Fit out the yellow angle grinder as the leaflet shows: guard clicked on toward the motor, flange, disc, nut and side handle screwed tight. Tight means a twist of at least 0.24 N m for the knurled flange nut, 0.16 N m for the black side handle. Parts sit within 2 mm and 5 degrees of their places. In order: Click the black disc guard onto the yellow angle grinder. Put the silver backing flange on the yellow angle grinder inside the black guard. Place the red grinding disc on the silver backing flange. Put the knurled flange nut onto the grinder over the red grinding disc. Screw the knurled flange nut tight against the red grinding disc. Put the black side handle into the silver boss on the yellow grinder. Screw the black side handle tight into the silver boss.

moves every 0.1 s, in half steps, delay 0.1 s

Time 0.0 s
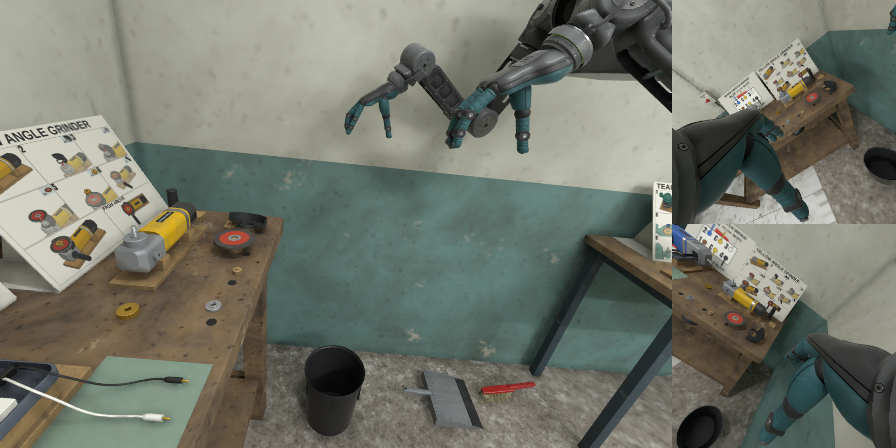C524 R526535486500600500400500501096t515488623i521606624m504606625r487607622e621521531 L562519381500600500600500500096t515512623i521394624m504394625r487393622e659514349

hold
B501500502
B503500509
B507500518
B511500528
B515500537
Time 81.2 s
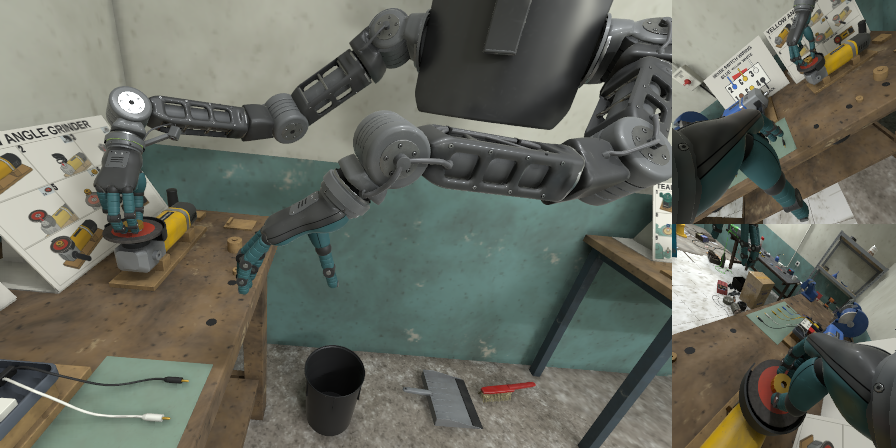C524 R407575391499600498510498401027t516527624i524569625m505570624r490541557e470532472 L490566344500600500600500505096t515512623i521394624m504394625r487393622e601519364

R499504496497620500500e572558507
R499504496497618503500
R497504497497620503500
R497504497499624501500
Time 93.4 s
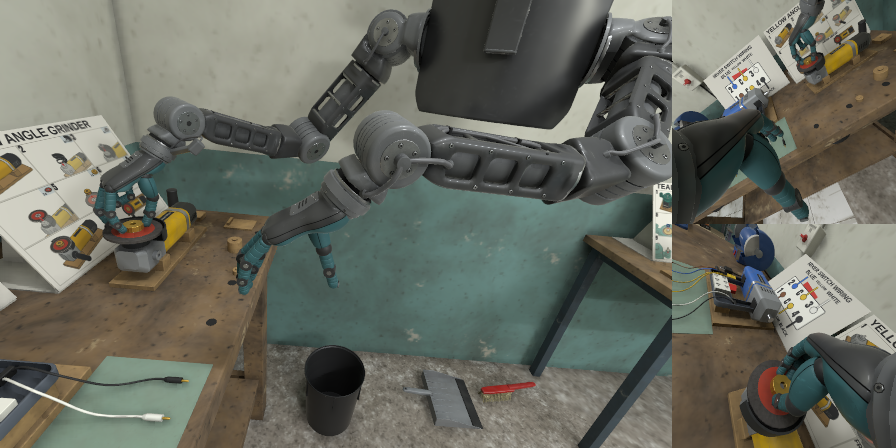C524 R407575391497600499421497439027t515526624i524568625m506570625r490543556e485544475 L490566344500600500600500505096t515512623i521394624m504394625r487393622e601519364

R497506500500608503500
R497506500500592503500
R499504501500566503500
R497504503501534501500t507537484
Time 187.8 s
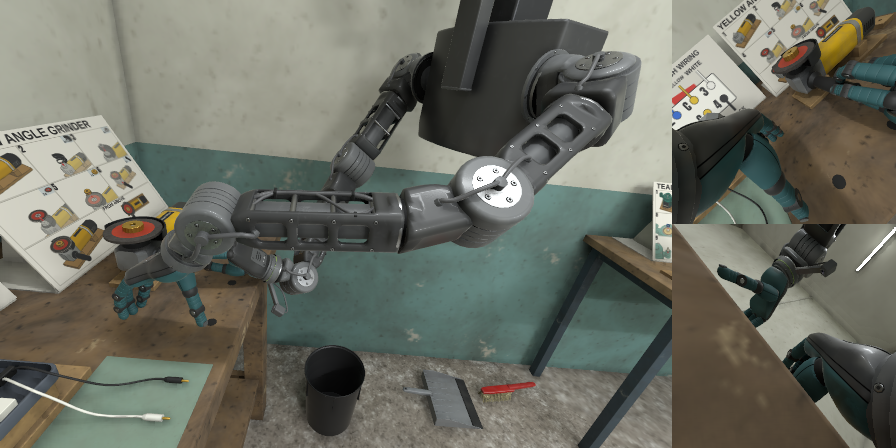C524 R437592390401511501490410459018t516528625i524561624m505561624r490542556e516556469 L440594352500600500598500478096t515512623i521394624m504394625r487393622e552535352

R498506504584492496500t500495500i501504500m499504500
R500504503603490497500t500492499i500508500m501509500r500499504
R501500501606488500500t499496500i499508500m501509501r500499505
R503498497600486499500m503508501r500499505e454476565
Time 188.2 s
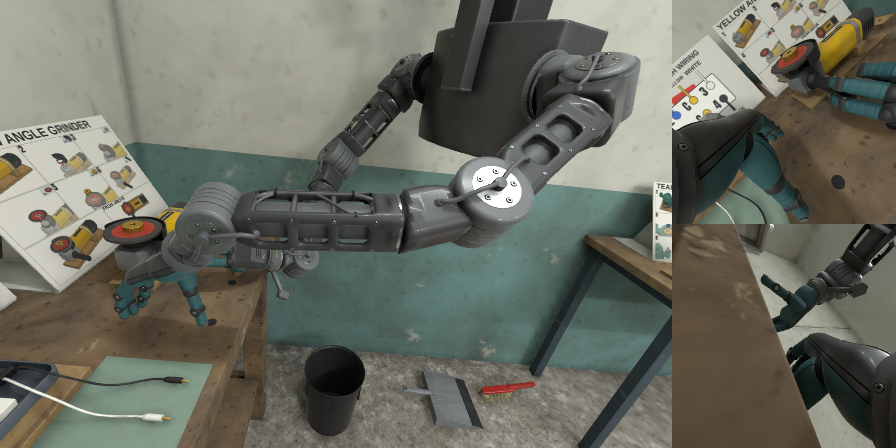C524 R437593391401512503491441420030t516523624i525567625m504568624r490542557e505557488 L440594353500600500598500478096t515512623i521394624m504394625r487393622e552535352

R500496497595486499500t500501500i499501500m502500500r500499505
R500498497593488498500i499498500m501497500r500499505e457460518
R501498499593488498500t500501500
R501498499596488498500
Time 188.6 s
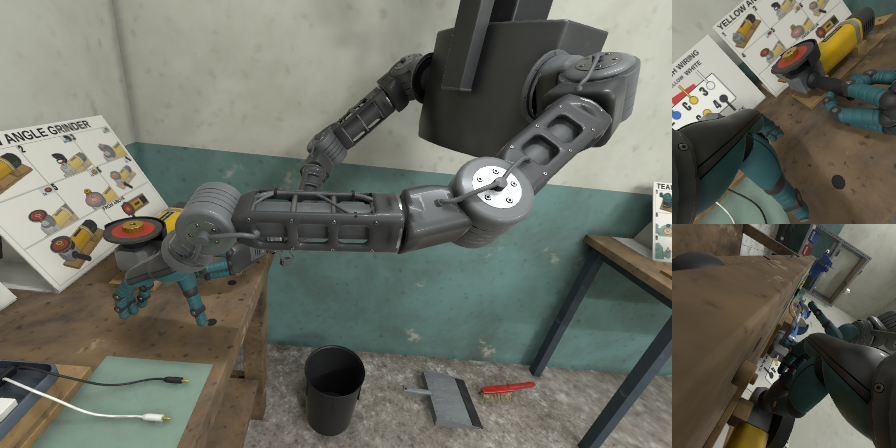C524 R437593391401511502498505400035t515522624i524572625m507572625r490540564e496552497 L440594352500600500598500478096t515512623i521394624m504394625r487393622e552535352

R500500500601488497500
R501502501606488497500
R501502501612488497500e482434416
R500502503615488497500
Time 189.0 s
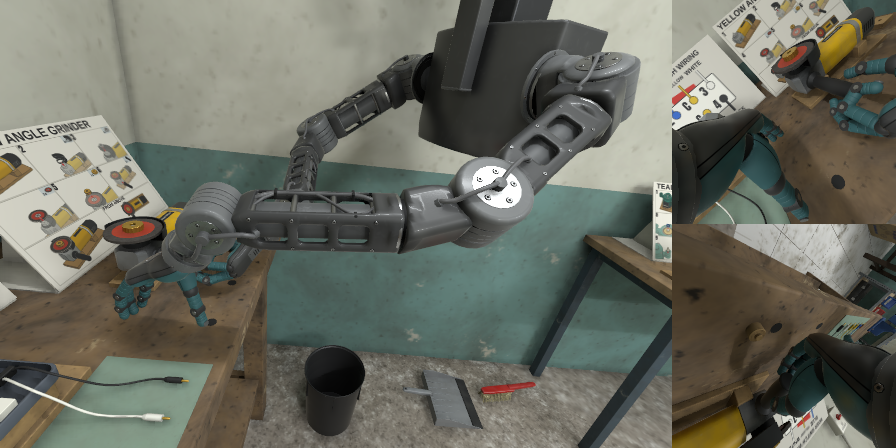C524 R437593391401511501507568427033t515522624i524571625m506571625r490540566e489540490 L440594352500600500598500478096t515512623i521394624m504394625r487393622e552535352

R497498500612488497500
R499498499599490498500
R499498499579492497500e548494414
R501500501548496499500
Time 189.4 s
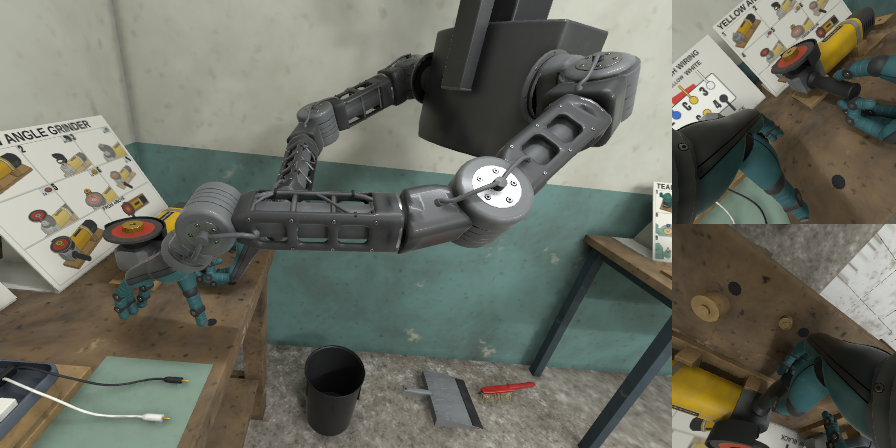C524 R437592391401511501511599494033t515522624i524570625m506571625r490540566e491531470 L440594352500600500598500478096t515512623i521394624m504394625r487393622e552535352

hold
hold
R499500501500502500500
hold
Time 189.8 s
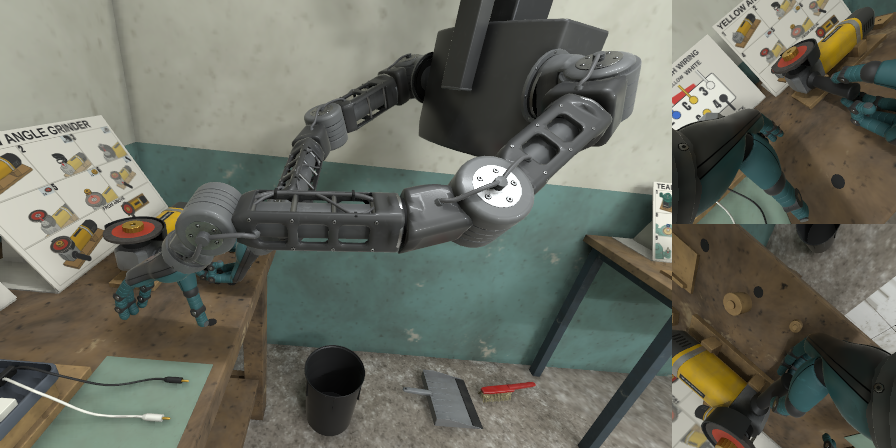C524 R437592391401512501512598516033t515522624i524570625m506571625r490540566e496531464 L440594352500600500598500478096t515512623i521394624m504394625r487393622e552535352

hold
R500498500t500505500i500496500m500495500
R501498501
R501498501497500500500t500505500i500496500m500495500
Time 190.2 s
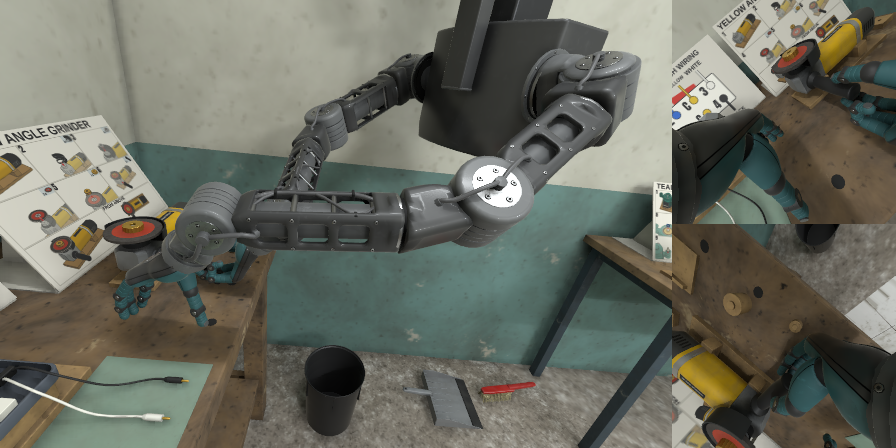C524 R437592391401512502512598516031t515523624i524570625m506570625r490540566e496531464 L440594352500600500598500478096t515512623i521394624m504394625r487393622e552535352

Rt500504500i500496500m500495500
Rt499500500m500495500
Rt500499500i500496501m500501500
R500500500499500501500i500496500m500501499
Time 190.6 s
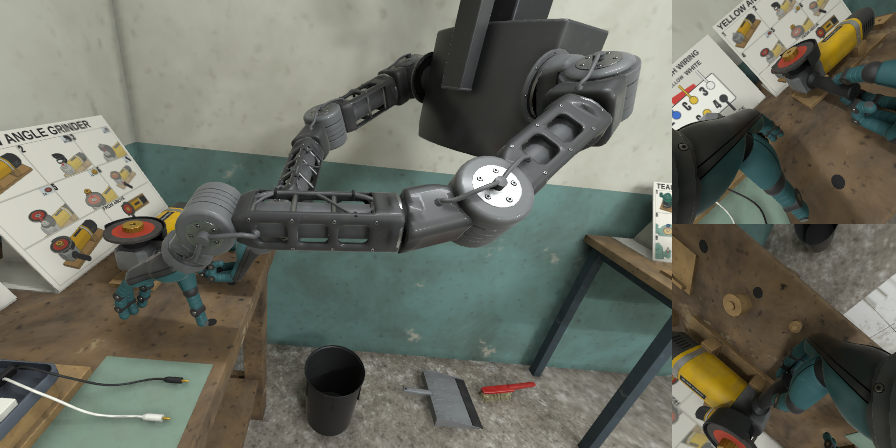C524 R437592391401512502512598514023t515527625i524564625m506565626r490540566e495531465 L440594352500600500598500478096t515512623i521394624m504394625r487393622e552535352

R499500499493500501500i500495500
R500500500473504500500t500503500i500498500m500499500
R500500500448506500500t501514497i499494498m500493498r500500499
R499502501418510500500t502520494i498491496m500491497r500500497
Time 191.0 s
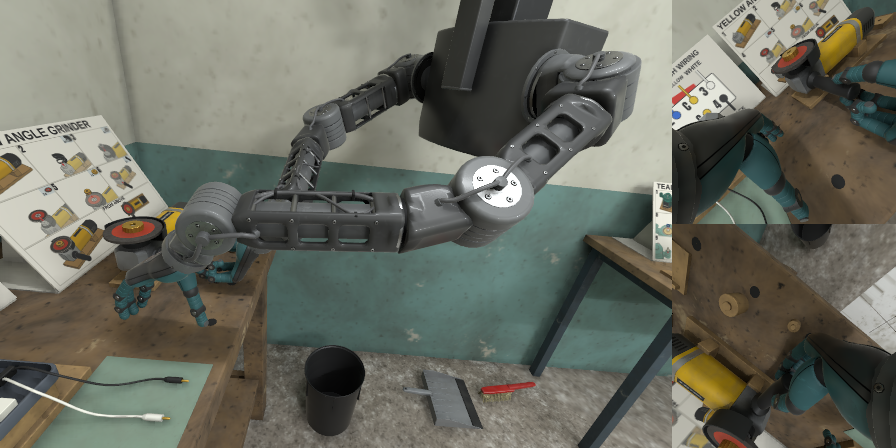C524 R437592391401512502512599507023t515526625i524562626m506566625r490540566e494532467 L440594352500600500598500478096t515512623i521394624m504394625r487393622e552535352

R500504500395512502500t503520493i498490496m499490496
R500502497385514503500t504523492i498488496m499489496r500500497
R500502497382512503500t505527490i498486495m499488495r500500497
R500500497387512502500t505530488i497485494m500486494
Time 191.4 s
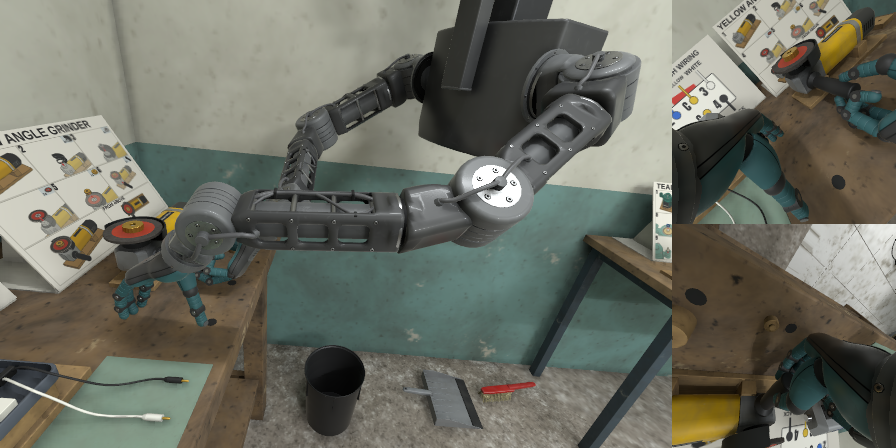C524 R437593391401512503508582444018t514529624i524561625m506564625r490540563e489539486 L440594352500600500598500478096t515512623i521394624m504394625r487393622e552535352

R500500497392512502500t506535485i496483493m500484493r500500497
R500500497407510502500t506537483i496481492m499483492
R500500500419508504500r500501497e539546516
R501500501446506504500m499484493
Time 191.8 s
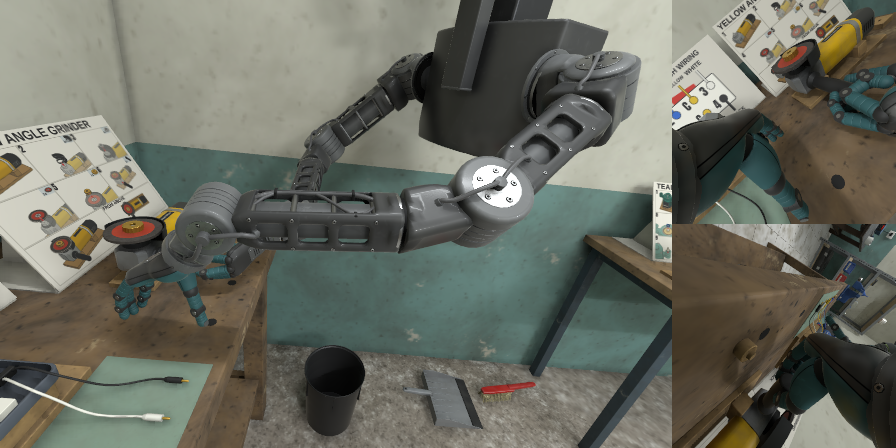C524 R437593391401513502501522403018t514529624i524560625m506563624r490540559e496551497 L440594352500600500598500478096t515512623i521394624m504394625r487393622e552535352

R500500500474504502500r500501498
hold
R501498501t508537483r499501499
hold
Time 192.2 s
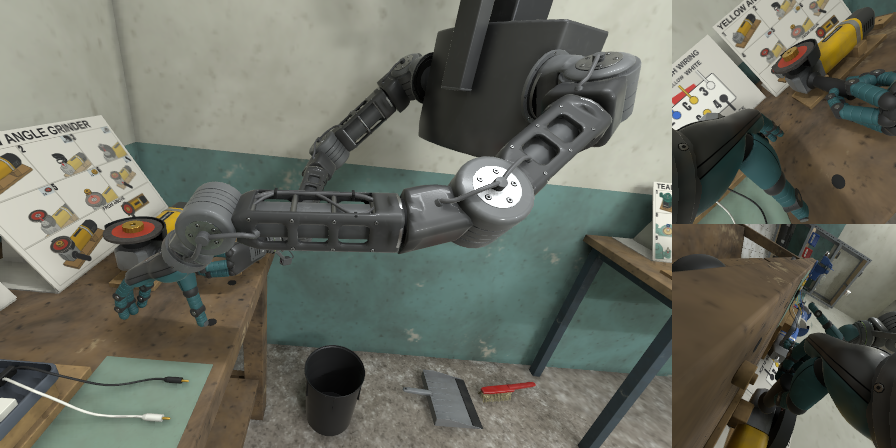C524 R437593390401512501499498400017t512529624i524559625m505563624r490542556e499555498 L440594352500600500598500478096t515512623i521394624m504394625r487393622e552535352

hold
R501498501484504501500
R500498503467506500500
R500500503457506501500
R500498503457506501500t510537483m500483493r500501500
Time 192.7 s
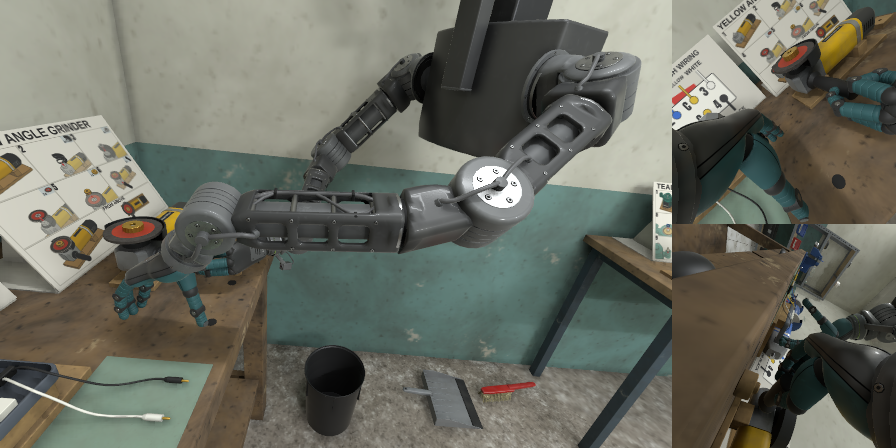C524 R437593390401512501497484401017t511529624i524559625m505564624r489542556e501556498 L440594352500600500598500478096t515512623i521394624m504394625r487393622e552535352

R500498503473506500500
hold
Rt512537482
R500498503499502501500
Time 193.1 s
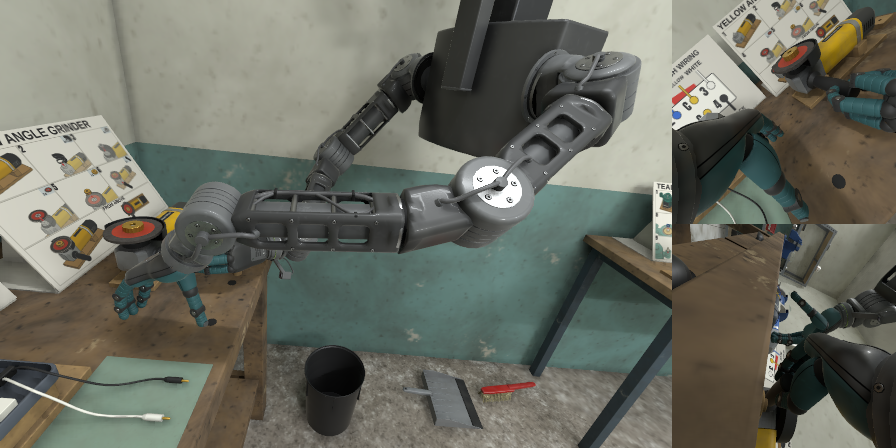C524 R437593390401512501496470405017t510529624i524559625m507564624r489543556e503558496 L440594352500600500598500478096t515512623i521394624m504394625r487393622e552535352

hold
Rt513537482
R500498503
R500498503494504500500
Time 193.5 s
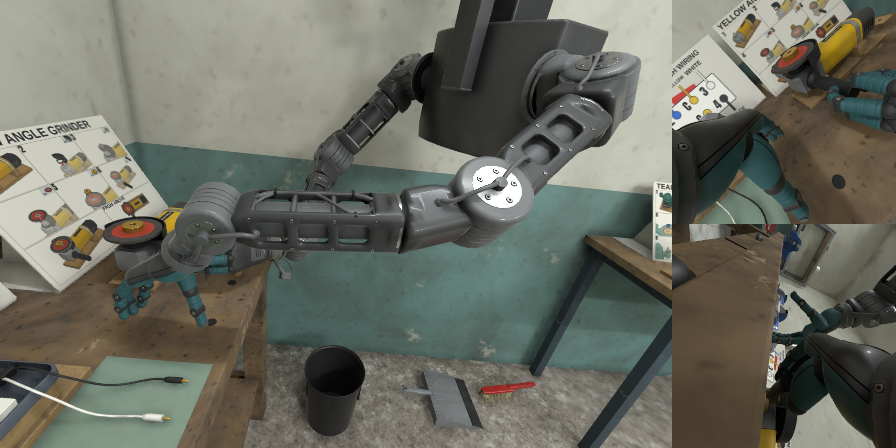C524 R437593390401512500496469405017t511529624i524559625m507564624r489543556e503558496 L440594352500600500598500478096t515512623i521394624m504394625r487393622e552535352

R500498503487506501500
R500498503482506501500t514537482m498482492
R500498503479506501500
R500498503483504499500
